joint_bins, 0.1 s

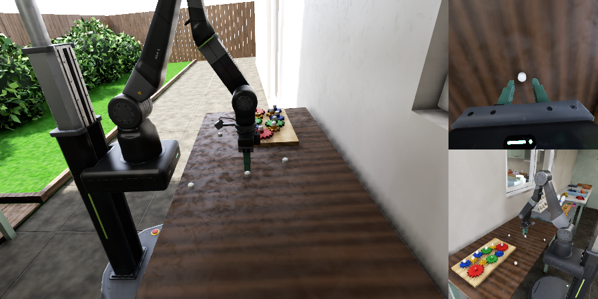R joints 2 41 107 0 32 2, 452 -80 50, 0 0 -100, 7 100 0, 38. Torso joints 462. Base. Camera 441 -816 490, -8 89 -46, 100 4 -8

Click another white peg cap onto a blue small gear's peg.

129 135 129 128 121 127 88 128 128 128 128
